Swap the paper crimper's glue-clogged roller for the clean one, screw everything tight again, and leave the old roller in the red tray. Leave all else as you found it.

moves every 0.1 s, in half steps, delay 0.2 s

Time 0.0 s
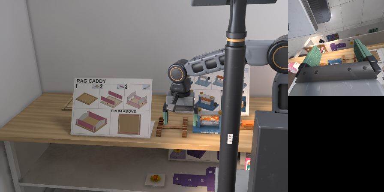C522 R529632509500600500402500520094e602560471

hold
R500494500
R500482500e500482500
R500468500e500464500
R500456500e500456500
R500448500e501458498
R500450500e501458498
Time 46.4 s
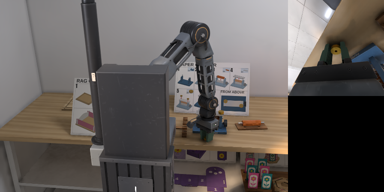C522 R570697591500600500438500579026e552565580

hold
hold
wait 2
R500496500
R500480500500502500500
R500462500500510500500
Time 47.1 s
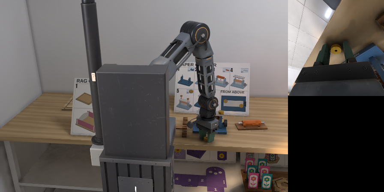C522 R571696591500600500438500579040e552564580

R500448503500542500500
R505440507500578500500
R511438509500598500500
R512444513500602500500
R518448519500604500500
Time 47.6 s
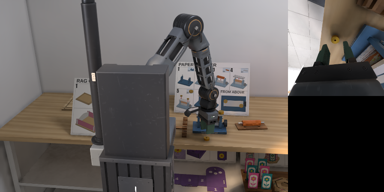C522 R572682592500600500486500599040e542554575

R523450523500606500500
R523454525500604500500
R526456528500604500500
R530460532500604500500
R535464536500606500500
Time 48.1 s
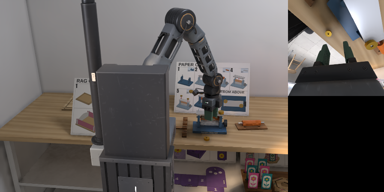C522 R577668599500600500576500565040e535549572

R537472537500604500500
R537478540500604500500
R538488541500604500500
R537500540500600500500
R527514529500574500500
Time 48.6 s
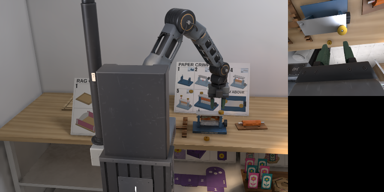C522 R587661609500600500596500471040e537551575

R517524517500544500500
R509522508500520500500
R503514503
R500508500
R498506499
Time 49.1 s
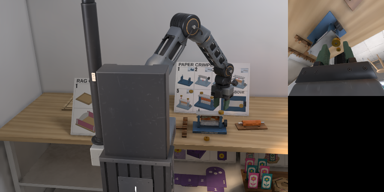C522 R591665614499600500577501436040e542556579

hold
hold
hold
R500516500
R500530500500498497500
R502530501
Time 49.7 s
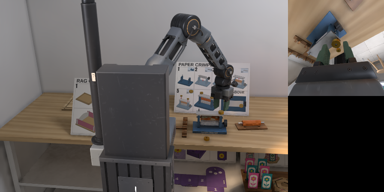C522 R591666614499600500577500437040e543557580

R500524500500500500460
R500514500
R500506500
hold
hold
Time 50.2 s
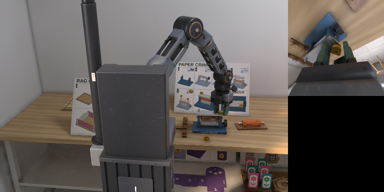C522 R591673614500600500578500437039e545560582

hold
hold
hold
R500500500500462500500
R500500500500424500500
R500500500500402500500
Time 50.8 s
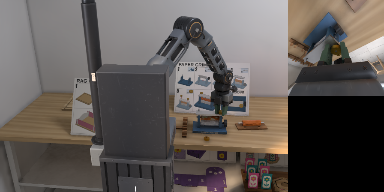C522 R591673614500600500580500440026e545560582

R500500500500390500500
R499500502500384500500
R499500502500384500500
R497500500500382500500
R497502500500384500500
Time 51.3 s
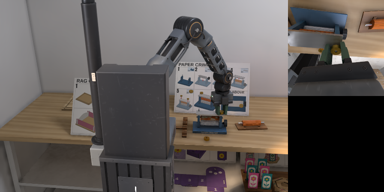C522 R592673614501600500594499535026e545560582

R497502500499384502500
R497502500499382502500
R497502500499384502500
R498502499499384502500
R498502499499382502500
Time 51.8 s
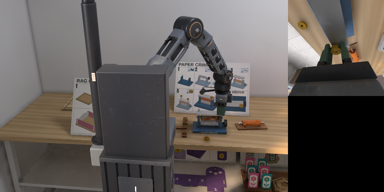C522 R592673614501600500509500600026e545560582

R498502499499384502500
R498502499499384502500
R498502499499382502500
R498502499499382502500
R498502499500384500500
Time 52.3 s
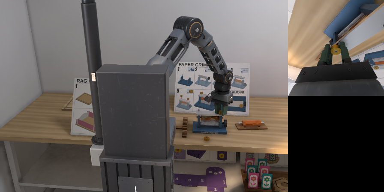C522 R592673614500600500414500551026e545560582

R498502499500384500500
R498502499500384500500
R498502499500382500500
R498502499500384500500
R498502499500394500500
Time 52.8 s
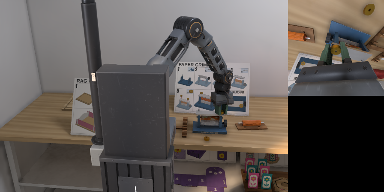C522 R591673614500600500417500445026e545560582

R498502499500406500510
R498502499500438500509
R500502500500472500500
hold
R500500500
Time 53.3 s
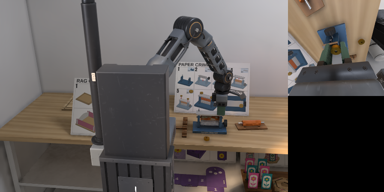C522 R591673614500600500483500402035e545560582

R500500500500500500500
hold
hold
hold
R500500500500540500500
R500500500500582500500
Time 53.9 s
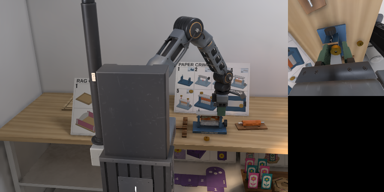C522 R591673614500600500485500401035e545560582

R500500500500604500500
R500498500500612500500
R500498500498614499500
R500500500498616499500
R500500500500618500500
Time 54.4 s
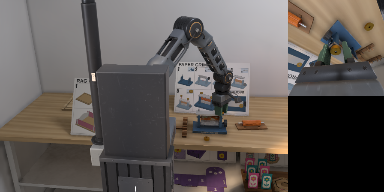C522 R591673614500600500416500446035e545560582

R500500500500616500500
R500500500500618500500
R500500500500618500500
R500500500500618500500
R500500500500618500500
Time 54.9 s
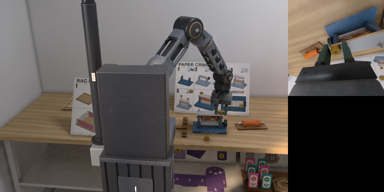C522 R591673614500600500415500552035e545560582

R500500500500618500500
R500500500500616500500
R500500500500616500500
R500498500500616500500
R500498500500614500500
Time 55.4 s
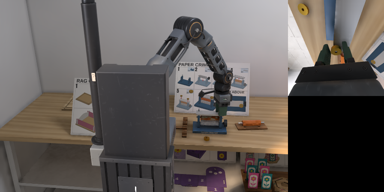C522 R591673614500600500512500599035e545560582

R500500500500616500500
R500500500498618499500
R500500500498618499500
R500500500500616500500
R500500500500616500500
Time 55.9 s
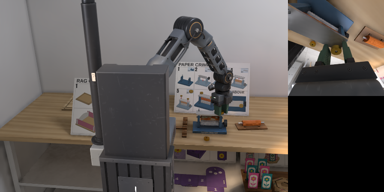C522 R591673614500600500594500533035e545560582

R500500500500612500500
R499500502500600500465
R500500500500564500500
R500500500498528499500
R500500500498510499500
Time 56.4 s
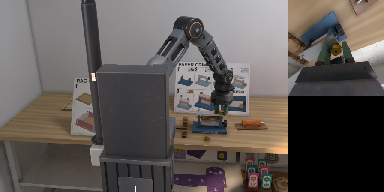C522 R591673614500600500578500438035e545560582

hold
hold
hold
hold
R500498500500460500500
R500498500500418500500
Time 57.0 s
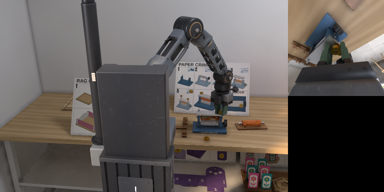C522 R591673614500600500573500432026e545560582

R500498500502396501500
R500498500502386501500
R499498502502384501500
R499500502502384501500
R497500500502382501500
